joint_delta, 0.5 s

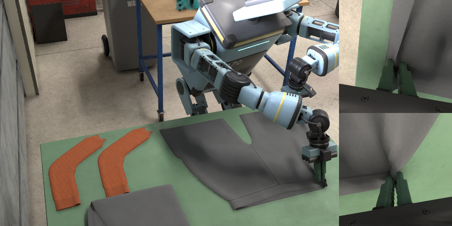R joints 122 11 -105 50 82 -67 57, 739 -144 18, 36 -9 -93, 23 97 0, 7. L joints 123 26 -99 122 86 -83 83, 387 64 15, 2 0 -100, -23 -97 -1, 10. Torso joints 350. Base. Camera 1395 -1161 1091, -69 42 -59, 52 85 0

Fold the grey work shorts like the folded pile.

R498509499508497503501499 L498490500493503498503495
